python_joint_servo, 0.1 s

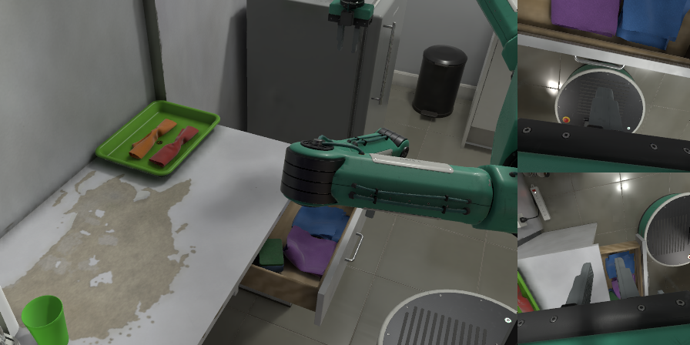R joints 129 47 -116 99 -64 91 -43, 569 -278 1072, -1 0 -100, -100 2 1, 30. L joints 98 22 -115 129 78 -70 108, 382 49 793, 6 0 -100, 0 -100 0, 0. Torso joints 537. Base. Camera 260 1058 1692, 31 -72 -62, -92 -40 1
right.servo_j([2.255, 0.821, -2.023, 1.730, -1.115, 1.586, -0.744])
right.gripper.move(0.030)
left.servo_j([1.710, 0.386, -2.004, 2.249, 1.367, -1.214, 1.882])
left.gripper.move(0.000)
torso.move(0.537)
base.move(0.000, 0.000, 0.000)

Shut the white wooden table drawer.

right.servo_j([2.252, 0.820, -2.023, 1.729, -1.116, 1.584, -0.745])
left.servo_j([1.708, 0.397, -2.029, 2.281, 1.290, -1.221, 1.925])
left.gripper.move(0.002)
